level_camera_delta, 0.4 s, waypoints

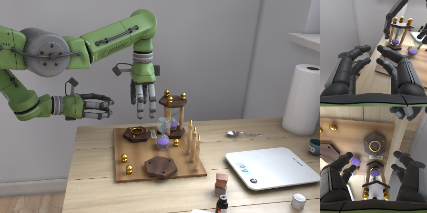R -43 388 860, 0 100 -1, -26 1 97, 95, tips 18 -56 147, 18 55 147, -18 55 147, -18 -55 147. L -163 411 910, 86 19 47, 48 -1 -87, 13, tips 18 15 146, 18 -15 146, -18 -15 147, -18 15 147. Base. Camera 506, 1 41 91, 100 -4 0

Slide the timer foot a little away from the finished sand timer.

R482571506501499500501t500500500i500501500m500501500r500499500 L498502495501502499501i500499501m500499500r500500501 B500500500
